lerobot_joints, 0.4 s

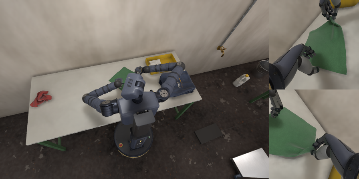R joints 103 52 -125 118 46 -36 62, 517 -163 875, 5 3 -100, 88 48 6, 1, tips 16 41 123, 20 57 125, 5 57 125, -13 52 122, -28 55 109. L joints 50 34 -71 129 25 -90 64, 431 48 864, 2 -1 -100, -96 29 -2, 43, tips 15 -18 124, 21 -76 125, 4 -76 125, -13 -77 122, -28 -79 109. Torso joints 661. Base. Camera -368 184 2170, 47 -18 -87, -28 -96 5
{"right_j1.pos": 103.0, "right_j2.pos": 52.1, "right_j3.pos": -125.0, "right_j4.pos": 117.8, "right_j5.pos": 45.7, "right_j6.pos": -36.5, "right_j7.pos": 62.4, "right_grip.pos": 1, "right_thumb_x.pos": 16.0, "right_thumb_y.pos": 40.9, "right_thumb_z.pos": 123.4, "right_index_x.pos": 20.3, "right_index_y.pos": 57.2, "right_index_z.pos": 125.4, "right_middle_x.pos": 4.5, "right_middle_y.pos": 57.1, "right_middle_z.pos": 124.5, "right_ring_x.pos": -12.6, "right_ring_y.pos": 51.6, "right_ring_z.pos": 122.0, "right_little_x.pos": -28.0, "right_little_y.pos": 54.5, "right_little_z.pos": 109.2, "left_j1.pos": 49.7, "left_j2.pos": 33.9, "left_j3.pos": -70.9, "left_j4.pos": 129.3, "left_j5.pos": 25.5, "left_j6.pos": -89.7, "left_j7.pos": 64.1, "left_grip.pos": 45, "left_thumb_x.pos": 14.9, "left_thumb_y.pos": -17.9, "left_thumb_z.pos": 124.4, "left_index_x.pos": 21.2, "left_index_y.pos": -76.4, "left_index_z.pos": 125.3, "left_middle_x.pos": 4.0, "left_middle_y.pos": -76.1, "left_middle_z.pos": 125.4, "left_ring_x.pos": -12.9, "left_ring_y.pos": -76.6, "left_ring_z.pos": 121.9, "left_little_x.pos": -28.0, "left_little_y.pos": -78.9, "left_little_z.pos": 108.9, "t1.pos": 661.0, "forward.pos": 0.0, "left.pos": 0.0, "turn_left.pos": 0.0}

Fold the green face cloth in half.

{"right_j1.pos": 100.1, "right_j2.pos": 55.7, "right_j3.pos": -125.3, "right_j4.pos": 115.6, "right_j5.pos": 48.6, "right_j6.pos": -27.3, "right_j7.pos": 48.5, "right_grip.pos": 0, "right_thumb_x.pos": 17.2, "right_thumb_y.pos": 55.6, "right_thumb_z.pos": 117.5, "right_index_x.pos": 20.0, "right_index_y.pos": 47.8, "right_index_z.pos": 121.3, "right_middle_x.pos": 3.8, "right_middle_y.pos": 53.8, "right_middle_z.pos": 123.7, "right_ring_x.pos": -12.6, "right_ring_y.pos": 51.5, "right_ring_z.pos": 122.0, "right_little_x.pos": -28.0, "right_little_y.pos": 54.5, "right_little_z.pos": 109.2, "left_j1.pos": 49.4, "left_j2.pos": 28.3, "left_j3.pos": -70.7, "left_j4.pos": 125.8, "left_j5.pos": 20.3, "left_j6.pos": -99.9, "left_j7.pos": 73.6, "left_grip.pos": 47, "left_thumb_x.pos": 14.9, "left_thumb_y.pos": -16.9, "left_thumb_z.pos": 124.4, "left_index_x.pos": 21.2, "left_index_y.pos": -77.4, "left_index_z.pos": 125.3, "left_middle_x.pos": 3.9, "left_middle_y.pos": -76.5, "left_middle_z.pos": 125.4, "left_ring_x.pos": -12.9, "left_ring_y.pos": -76.8, "left_ring_z.pos": 121.9, "left_little_x.pos": -27.9, "left_little_y.pos": -79.2, "left_little_z.pos": 108.9, "t1.pos": 661.7, "forward.pos": 0.1, "left.pos": 0.0, "turn_left.pos": 0.0}
